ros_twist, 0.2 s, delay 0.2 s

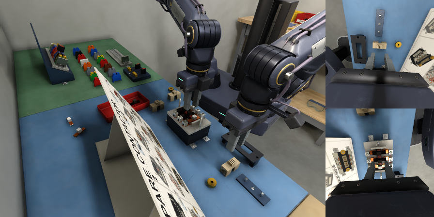R 418 50 117, 0 0 -100, -99 17 0, 27. L 448 234 107, 0 0 -100, 99 -16 0, 27. Camera 834 342 479, -55 -56 -61, -74 67 5

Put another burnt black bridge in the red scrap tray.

right_twist: {linear: {x: 0.004, y: -0.002, z: -0.033}, angular: {x: 0.00, y: 0.00, z: 0.00}}
right_gripper: {position: 0.027}
left_twist: {linear: {x: 0.000, y: 0.000, z: 0.000}, angular: {x: 0.00, y: 0.00, z: 0.00}}
left_gripper: {position: 0.027}
